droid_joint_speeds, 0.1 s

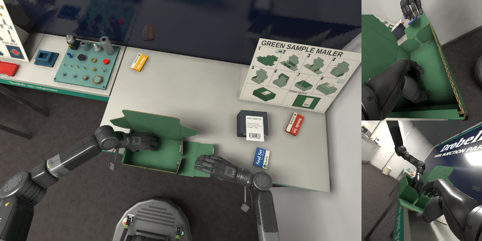R joints 22 46 -26 79 131 -71 -93, 430 -210 877, 11 68 -73, 11 72 69, 63, tips 15 7 124, 21 85 125, 4 86 125, -13 86 122, -27 88 110. L joints 51 30 -63 85 75 -57 -34, 478 59 817, 1 0 -100, -27 96 0, 53, tips 16 -12 124, 21 -80 125, 4 -80 125, -13 -81 122, -27 -83 109. Torso joints 326. Base. Camera 328 -133 1715, 33 6 -94, 18 -98 0

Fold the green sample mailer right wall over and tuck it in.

[0.20, 0.07, -0.13, 0.45, -0.05, 0.33, 0.46, 0.35, 0.000, 0.000, 0.000, 0.000, 0.000, 0.000, 0.000, 0.000, 0.000, 0.000, 0.000, 0.000, 0.000, 0.000, 0.000, 0.00, 0.00, 0.00, 0.00, 0.00, 0.00, 0.00, 0.60, 0.000, 0.000, 0.000, 0.000, 0.000, 0.000, 0.000, 0.000, 0.000, 0.000, 0.000, 0.000, 0.000, 0.000, 0.000, 0.001, 0.000, 0.000, 0.00]
